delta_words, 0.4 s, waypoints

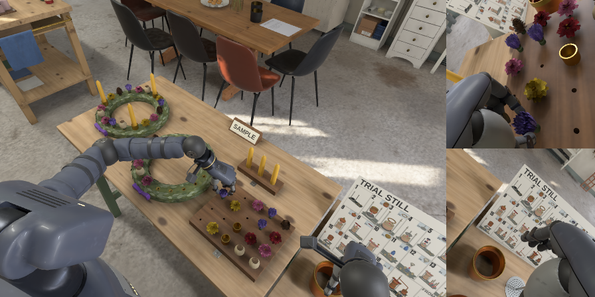R 297 653 226, 0 100 0, 65 0 76, 96, tips 15 -12 123, 21 106 124, 4 106 125, -13 107 122, -28 104 102. L 32 826 551, 0 100 0, -98 0 21, 14, tips 15 -26 124, 15 -67 125, 7 -43 71, -10 -40 63, -22 -40 57. Base. Camera 869, 3 73 68, 100 -4 0

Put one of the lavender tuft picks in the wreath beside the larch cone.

R right 0 L left 3 up 45 away 4 close 14t500492498i501509498m500500495r500500497l501499497 B500500500
